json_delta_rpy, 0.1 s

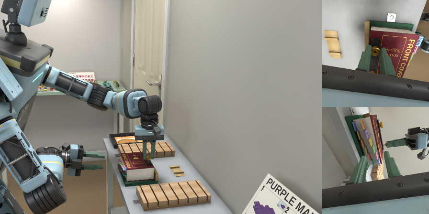R 358 44 73, 98 15 -14, 14 3 99, 36. L 545 33 99, 1 -1 -100, -100 -1 -1, 19. Base. Camera 411 -1245 665, 13 95 -27, 99 -12 4

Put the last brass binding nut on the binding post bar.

{"left": {"position": {"x": -0.3, "y": 0.3, "z": -1.8}, "grip": 0.00}}
